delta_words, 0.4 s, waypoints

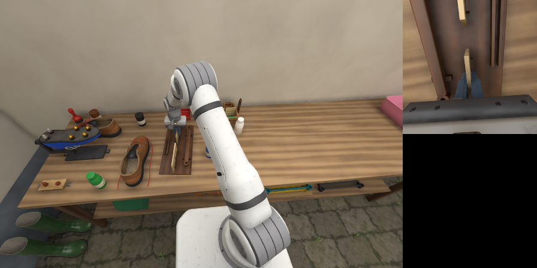R -139 720 609, 0 100 -1, -100 0 1, 5. Base. Head -5 50. Camera 761, 0 77 64, 100 0 0

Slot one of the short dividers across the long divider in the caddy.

R right 8 up 121 away 5 tipaway 0 close 5
